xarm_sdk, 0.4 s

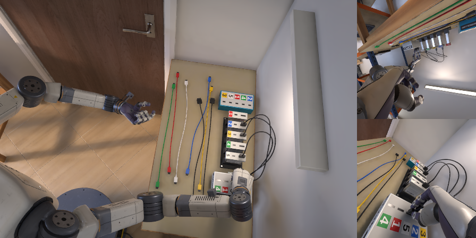R 530 -608 900, 12 -3 -99, 97 23 11, 3, tips 12 37 124, 23 53 126, 5 56 125, -10 43 56, -22 42 51. L 592 -169 989, 28 -57 77, 32 81 49, 11, tips 15 -29 124, 15 -65 125, 6 -44 74, -10 -40 66, -21 -39 59. Base. Camera 207 -480 2000, 37 17 -91, 50 -86 4
right.set_servo_cartesian([529.8, -607.7, 899.9, 173.7, 3.1, 103.1])
right.set_gripper_position(25)
right.move_thumb(11.7, 37.0, 124.0)
right.move_index(23.2, 53.3, 126.4)
right.move_middle(5.3, 56.5, 125.0)
right.move_ring(-10.1, 43.3, 55.8)
right.move_little(-22.0, 41.9, 50.6)
left.set_servo_cartesian([591.7, -169.0, 989.3, 32.2, 24.0, -6.9])
left.set_gripper_position(95)
left.move_thumb(15.3, -28.6, 124.3)
left.move_index(15.3, -64.9, 125.1)
left.move_middle(5.8, -43.7, 74.5)
left.move_ring(-9.9, -40.3, 65.7)
left.move_little(-21.1, -39.4, 59.2)
base.move(0.0, 0.0, 0.0)

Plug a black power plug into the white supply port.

right.set_servo_cartesian([530.0, -607.4, 892.9, 173.8, 3.0, 103.2])
right.set_gripper_position(0)
right.move_thumb(18.3, 63.9, 112.1)
right.move_index(19.8, 37.3, 119.7)
right.move_middle(5.0, 43.7, 118.8)
right.move_ring(-9.8, 43.6, 55.4)
right.move_little(-21.6, 41.9, 50.6)
left.set_servo_cartesian([591.7, -169.1, 989.1, 32.3, 24.1, -6.9])
left.set_gripper_position(93)
left.move_thumb(15.5, -28.7, 124.2)
left.move_index(14.9, -64.9, 125.0)
left.move_middle(5.7, -43.7, 74.6)
left.move_ring(-10.0, -40.0, 65.1)
left.move_little(-21.6, -39.5, 58.5)
base.move(0.0, 0.1, 0.0)
